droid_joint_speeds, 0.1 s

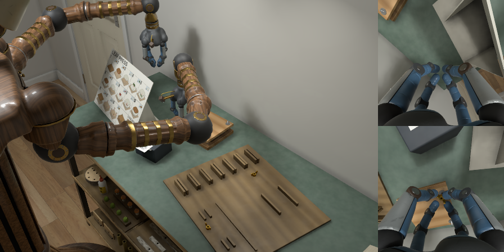R joints 21 75 -83 84 74 -94 30, 736 -8 91, 0 1 -100, 85 53 0, 29, tips 0 -24 179, 19 0 176, -1 25 179, -20 0 177. L joints 41 95 -89 78 94 -92 42, 804 284 239, 0 0 -100, -100 -8 0, 16, tips 0 18 179, 18 0 179, 0 -18 178, -18 0 179. Torso joints 292. Base. Camera -195 -1207 1193, 49 63 -60, 76 -65 -5

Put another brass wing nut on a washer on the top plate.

[0.00, 0.00, 0.00, 0.00, 0.00, 0.00, 0.00, 0.93, 0.000, 0.000, 0.000, 0.000, 0.000, 0.000, 0.000, 0.000, 0.000, 0.000, 0.000, 0.000, 0.00, 0.00, 0.00, 0.00, 0.00, 0.00, 0.00, 0.92, 0.000, 0.000, 0.000, 0.000, 0.000, 0.000, 0.000, 0.000, 0.000, 0.000, 0.000, 0.000, 0.000, 0.000, 0.000, 0.00]
